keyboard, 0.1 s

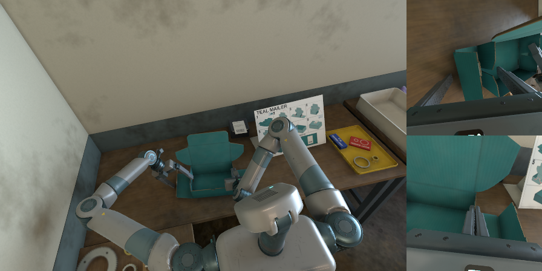R 53 1040 741, -8 48 87, 100 1 9, 2. L -238 1047 699, 51 86 1, 86 -51 2, 124. Base. Camera 1101, -8 71 70, 99 11 0

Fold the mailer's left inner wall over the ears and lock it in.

R> x2
